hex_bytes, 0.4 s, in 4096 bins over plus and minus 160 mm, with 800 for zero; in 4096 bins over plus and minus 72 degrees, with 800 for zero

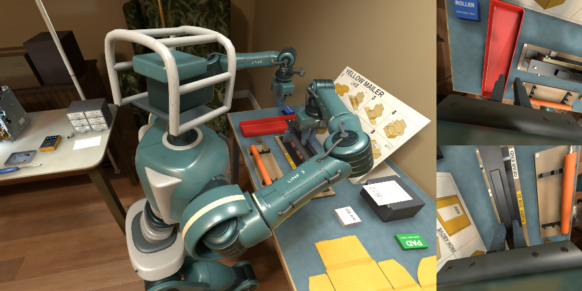R 314 560 658, 1 100 -1, -98 0 -18, 16. L 247 531 856, 0 100 0, 17 0 -98, 20. Base. Camera 679, -2 66 75, 100 3 0

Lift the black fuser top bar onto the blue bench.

80882B737800800800ECC800800800800800800D05800800800
